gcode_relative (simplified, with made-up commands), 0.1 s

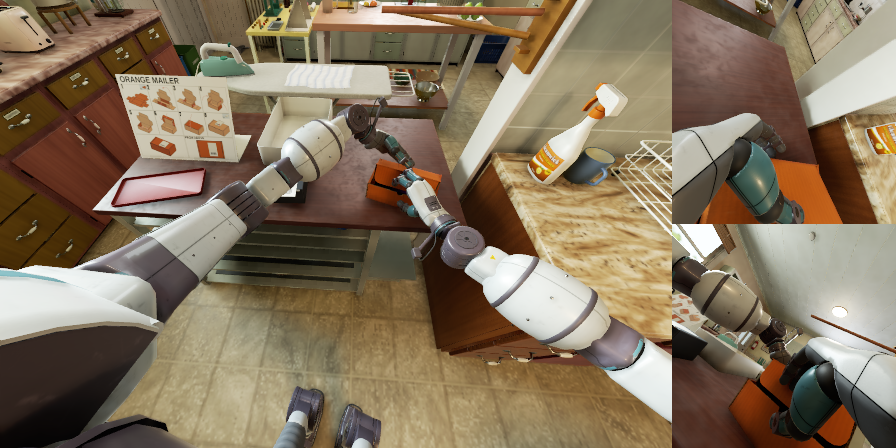R 707 -19 97, 63 46 -63, 50 39 77, 47, tips 21 24 153, 30 92 155, 6 91 154. L 853 -26 99, -36 -85 -38, -81 8 58, 87, tips 22 -5 153, 30 -112 154, 6 -113 154. Base. Head 18 55. Camera 178 22 625, 55 18 -82, 31 -95 0

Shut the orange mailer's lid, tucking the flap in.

T1 G91 G1 X-1.0 Y-0.3 Z-4.1 A0.0 B0.0 C0.0 S48.6
T2 G91 G1 X-1.7 Y-0.5 Z-0.4 A0.0 B-1.5 C0.0 S90.5
